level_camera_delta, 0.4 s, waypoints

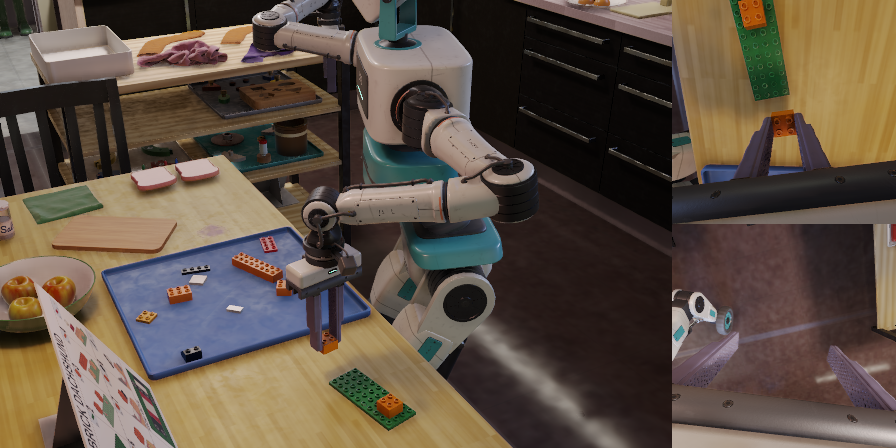R -30 705 2265, 0 100 0, -9 0 100, 128. L -32 843 1181, 0 100 0, -80 0 -60, 30. Base. Camera 1682, -1 46 89, 100 2 0

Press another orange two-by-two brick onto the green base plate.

R500500500 L546534464500495500470 B500500500
